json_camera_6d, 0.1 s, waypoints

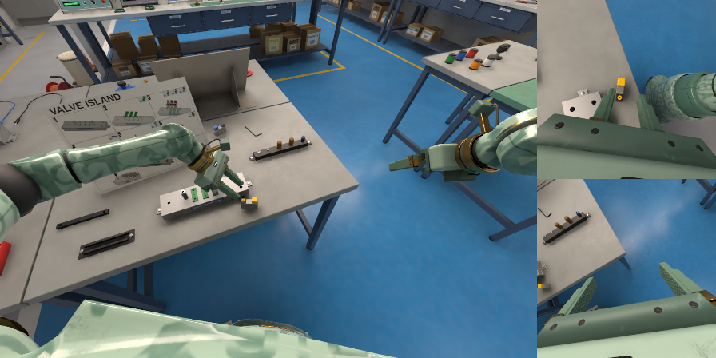R 360 -32 485, -4 9 100, 100 -4 4, 110. L -95 29 603, 60 57 56, -15 77 -62, 38. Base. Camera 602, 0 -62 -78
{"right": {"position": [0.360, -0.032, 0.485], "rotation": [-0.040, -0.996, 0.085, 0.998, -0.036, 0.045], "gripper": 0.110}, "left": {"position": [-0.095, 0.029, 0.603], "rotation": [0.787, -0.290, -0.545, -0.148, 0.768, -0.623], "gripper": 0.038}, "base": [0.000, 0.000, 0.000]}

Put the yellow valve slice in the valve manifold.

{"right": {"position": [0.360, -0.033, 0.485], "rotation": [-0.038, -0.996, 0.075, 0.998, -0.035, 0.047], "gripper": 0.110}, "left": {"position": [-0.078, 0.037, 0.622], "rotation": [0.789, -0.350, -0.504, -0.044, 0.787, -0.616], "gripper": 0.038}, "base": [0.000, 0.000, 0.000]}
